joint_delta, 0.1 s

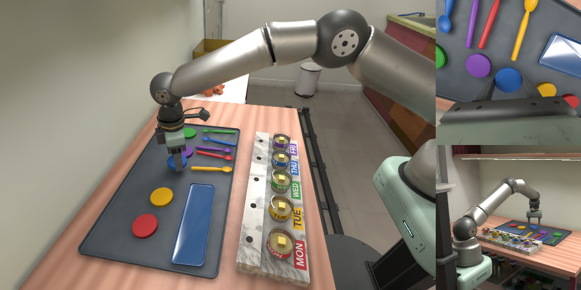R joints 5 60 8 56 -8 65 -22, 729 -15 45, 0 0 -100, -42 91 0, 59. Torso joints 475. Base. Camera 550 442 491, 10 -77 -63, -99 -13 1

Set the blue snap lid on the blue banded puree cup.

R511418500616505466515496
